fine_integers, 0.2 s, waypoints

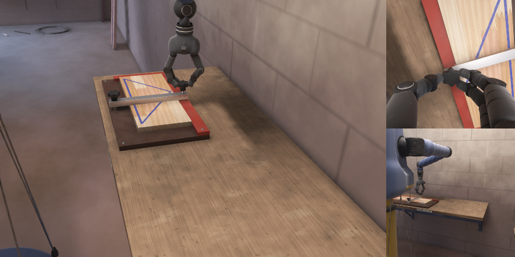R 776 16 924, -1 1 -100, -87 49 2, 30, tips 0 -27 176, 15 27 177, -15 24 177. Base. Camera 203 -1236 1475, 39 79 -48, 90 -43 2
77559,1638,92352,15864,-27032,-211,2995,0,-2682,17570,1517,2744,17743,-1517,2381,17690,0,0,0

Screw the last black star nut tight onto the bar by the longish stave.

77535,1670,93048,16054,-26984,-144,1437,0,-832,16920,1517,844,17143,-1517,1431,17389,-1,-3,-2
